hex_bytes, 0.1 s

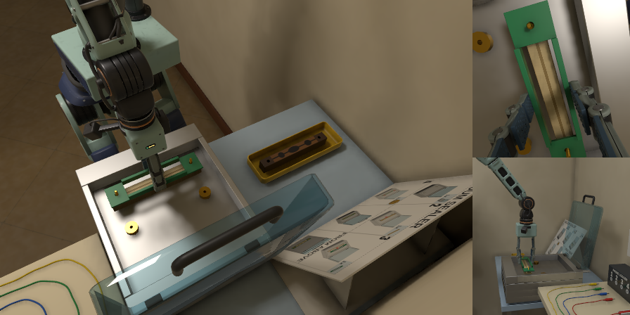R -156 645 417, 0 100 1, -50 0 86, 49. Base. Camera 805, 3 81 58, 100 -4 0

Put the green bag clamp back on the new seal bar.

800804812800800800B6B800800800
